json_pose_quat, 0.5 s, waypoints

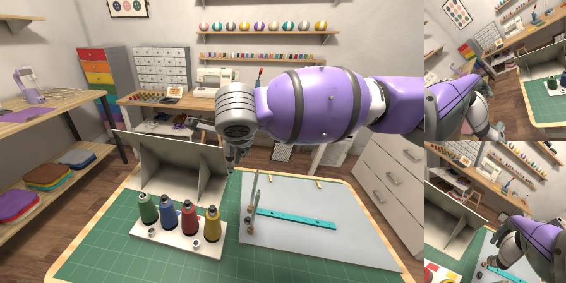R 513 -142 261, 0 0 -100, 86 -50 0, 26, tips 15 26 125, 24 67 125, 6 67 125, -10 40 66. L 401 418 441, 0 0 -100, -100 0 0, 40, tips 15 -9 116, 15 -84 116, 7 -43 74, -10 -40 66. Base. Camera 171 -17 562, 83 -16 -54, -19 -98 0
{"right": {"position": [0.513, -0.142, 0.261], "rotation": [0.000, -0.867, -0.499, -0.003], "gripper": 0.026, "thumb": [0.015, 0.026, 0.125], "index": [0.024, 0.067, 0.125], "middle": [0.006, 0.067, 0.125], "ring": [-0.010, 0.040, 0.066]}, "left": {"position": [0.401, 0.418, 0.441], "rotation": [0.001, 0.708, -0.707, 0.001], "gripper": 0.040, "thumb": [0.015, -0.009, 0.116], "index": [0.015, -0.084, 0.116], "middle": [0.007, -0.043, 0.074], "ring": [-0.010, -0.040, 0.066]}, "base": [0.000, 0.000, 0.000]}

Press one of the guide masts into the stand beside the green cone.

{"right": {"position": [0.514, -0.239, 0.266], "rotation": [0.001, -0.866, -0.499, 0.002], "middle": [0.006, 0.066, 0.125], "ring": [-0.010, 0.040, 0.065]}, "left": {"position": [0.400, 0.418, 0.442], "rotation": [0.001, 0.708, -0.706, 0.001], "gripper": 0.039, "thumb": [0.015, -0.009, 0.115], "index": [0.015, -0.085, 0.116], "ring": [-0.010, -0.040, 0.065]}}
